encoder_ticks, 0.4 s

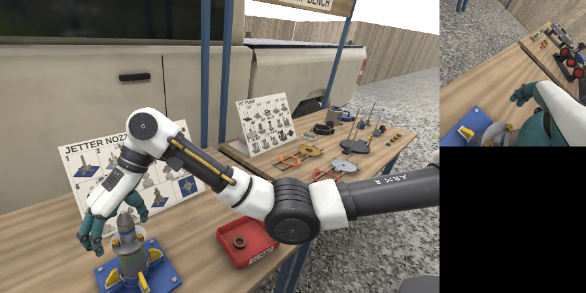R joints 57 8 68 36 -100 -45, 639 -211 1007, 0 0 -100, 60 80 0, 83, tips 15 -5 124, 23 94 126, 6 93 125, -10 40 66, -21 39 60. Torso joints 355. Base. Camera 438 82 1377, 3 -88 -47, -100 -5 5
2700,2140,2827,2458,909,1537,83,15,-5,124,23,94,126,6,93,125,-10,40,66,-21,39,60,355,0,0,2048

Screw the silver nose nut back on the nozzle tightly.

2727,2174,2782,2484,912,1514,79,15,-1,124,23,94,126,6,93,125,-10,41,66,-21,39,60,355,0,0,2048
